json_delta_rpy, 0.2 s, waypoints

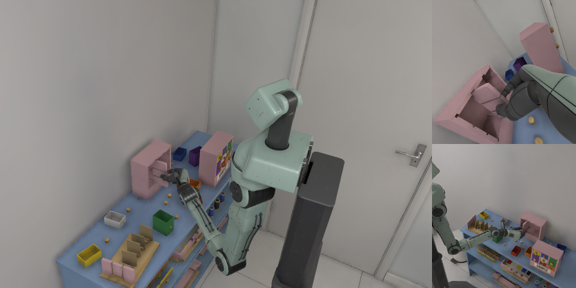R 591 -389 148, 93 -14 -34, -17 -98 -5, 10, tips 19 35 149, 21 77 150, 8 52 89, -13 48 79. Base. Camera -113 918 1375, 27 -77 -57, -92 -38 8

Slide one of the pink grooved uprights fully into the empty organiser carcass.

{"arm": {"position": {"x": -0.4, "y": -0.2, "z": -3.7}, "rotation": {"roll": 0.0, "pitch": 0.1, "yaw": 0.0}, "thumb": {"thumb_x": 0.1, "thumb_y": -0.5, "thumb_z": -0.1}, "index": {"index_x": -0.1, "index_y": 0.9, "index_z": -0.4}, "middle": {"middle_x": 0.0, "middle_y": 0.1, "middle_z": 0.2}, "ring": {"ring_x": 0.0, "ring_y": 0.1, "ring_z": 0.0}}}
